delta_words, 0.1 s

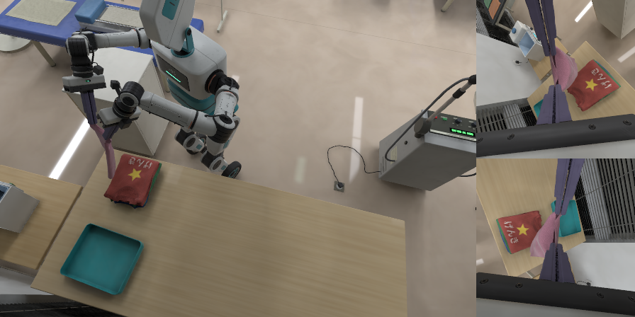R -534 871 601, -3 80 -60, -59 -50 -63, 3. L -463 871 536, -59 80 -9, 59 50 64, 2. Base. Camera 2100, 2 89 46, 100 -2 0

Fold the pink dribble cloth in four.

R right 1 tipaway 0 close 3 L right 1 tipaway 0 close 2 B490500564
